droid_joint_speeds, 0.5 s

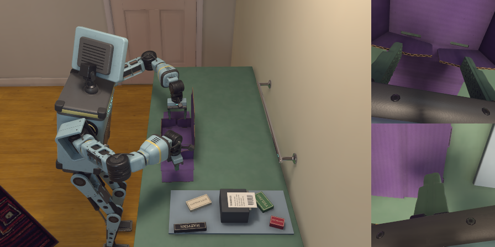R joints 120 51 -108 102 99 -80 29, 482 -271 87, 6 4 -100, 35 -94 -2, 0. L joints 115 35 -102 98 102 -80 -27, 476 147 86, 0 -8 -100, -100 -2 0, 82. Torso joints 496. Base. Camera 543 -1541 1435, -1 77 -64, 100 0 -1

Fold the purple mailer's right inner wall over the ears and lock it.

[-0.16, -0.05, -0.10, -0.18, -0.12, -0.01, 0.36, 1.00, 0.00, 0.00, 0.00, 0.00, 0.00, 0.00, 0.00, 0.24, 0.000, 0.000, 0.000, 0.000]
